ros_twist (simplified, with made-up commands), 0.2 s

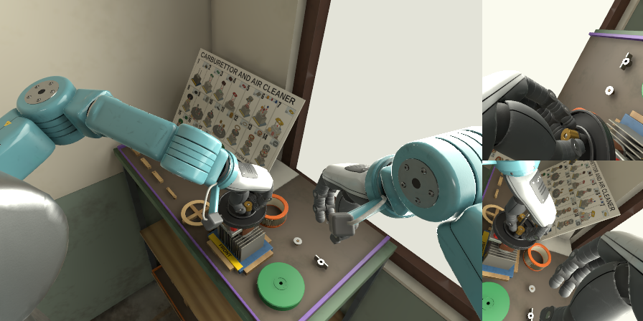R 478 -239 265, 0 0 -100, 76 66 0, 22, tips 15 28 125, 24 65 125, 7 66 126. L 522 -74 163, 16 17 -97, -84 55 -4, 13, tips 19 -35 124, 23 -62 125, 5 -62 125. Base. Camera 160 -263 620, 67 38 -64, 52 -85 4

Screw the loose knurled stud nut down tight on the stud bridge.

right_twist: {linear: {x: 0.000, y: 0.000, z: 0.000}, angular: {x: 0.00, y: 0.00, z: 0.00}}
right_gripper: {position: 0.023}
right_thumb: {thumb_x: 0.000, thumb_y: 0.000, thumb_z: 0.000}
right_index: {index_x: 0.000, index_y: 0.000, index_z: 0.000}
right_middle: {middle_x: 0.000, middle_y: 0.000, middle_z: 0.000}
left_twist: {linear: {x: 0.005, y: -0.005, z: 0.001}, angular: {x: 0.00, y: -0.01, z: 2.10}}
left_gripper: {position: 0.012}
left_thumb: {thumb_x: -0.009, thumb_y: 0.009, thumb_z: 0.000}
left_index: {index_x: 0.000, index_y: 0.000, index_z: 0.000}
left_middle: {middle_x: 0.000, middle_y: 0.000, middle_z: 0.000}
cmd_vel: {linear: {x: 0.000, y: 0.000}, angular: {z: 0.00}}
